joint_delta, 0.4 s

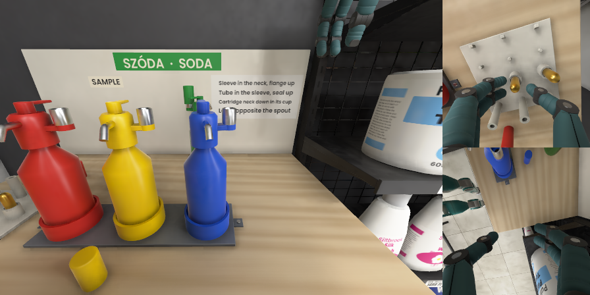R joints 108 61 -70 87 107 -102 62, 497 -193 366, 0 1 -100, 98 -18 0, 59, tips 0 -39 145, 12 38 147, -12 37 147. L joints 87 75 -111 56 -58 61 62, 498 561 76, -1 0 -100, 32 95 0, 32, tips 0 25 145, 12 -24 146, -12 -24 146. Torso joints 473. Base. Camera 201 -1 302, 93 -1 -37, -1 -100 0

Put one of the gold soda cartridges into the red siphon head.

R500500500500500500500501t500500500i500499500m500500500 L482488504488504487495479t500491500i500508500m500508500 B500500500
